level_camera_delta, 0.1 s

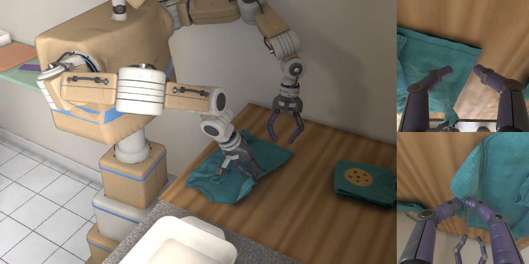R 151 744 832, 45 88 14, -71 26 65, 0, tips 0 -7 146, 0 9 147. L 272 757 1023, -4 98 -21, 94 -3 -33, 32, tips 0 25 146, 0 -24 147. Base. Camera 1720, 0 58 81, 100 0 0

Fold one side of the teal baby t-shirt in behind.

R488493510493498498500t500534476i500453462 L500500500t500500500i500499500 B500500500
